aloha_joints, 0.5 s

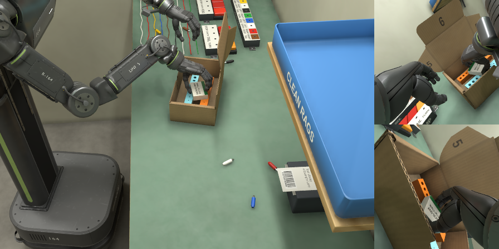R joints 33 -1 -45 82 -17 -74 27, 594 3 904, 25 -29 -92, 95 26 17, 45, tips 13 9 104, 18 66 105, 3 67 105, -11 60 102, -23 62 91. L joints 28 48 -38 118 29 -52 40, 544 161 992, 30 -22 -93, -91 24 -35, 34, tips 13 -16 105, 18 -62 105, 4 -63 105, -11 -63 102, -23 -65 92. Torso joints 788. Base. Camera 652 -1052 1835, -6 69 -72, 100 9 0
[0.488, 0.843, -0.661, 2.061, 0.514, -0.913, 0.701, 0.43, 0.013, -0.016, 0.105, 0.018, -0.062, 0.105, 0.004, -0.063, 0.105, -0.011, -0.063, 0.102, -0.023, -0.065, 0.092, 0.574, -0.010, -0.788, 1.438, -0.290, -1.288, 0.468, 0.56, 0.013, 0.009, 0.104, 0.018, 0.066, 0.105, 0.003, 0.067, 0.105, -0.011, 0.060, 0.102, -0.023, 0.062, 0.091, 0.788, 0.000, 0.000, 0.000]

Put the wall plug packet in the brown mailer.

[0.488, 0.843, -0.661, 2.062, 0.513, -0.913, 0.701, 0.43, 0.013, -0.015, 0.105, 0.018, -0.063, 0.105, 0.004, -0.063, 0.105, -0.011, -0.064, 0.102, -0.024, -0.065, 0.092, 0.583, -0.012, -0.780, 1.466, -0.280, -1.319, 0.450, 0.63, 0.013, 0.006, 0.105, 0.018, 0.070, 0.106, 0.003, 0.071, 0.106, -0.010, 0.063, 0.102, -0.023, 0.065, 0.091, 0.788, 0.000, 0.000, 0.000]
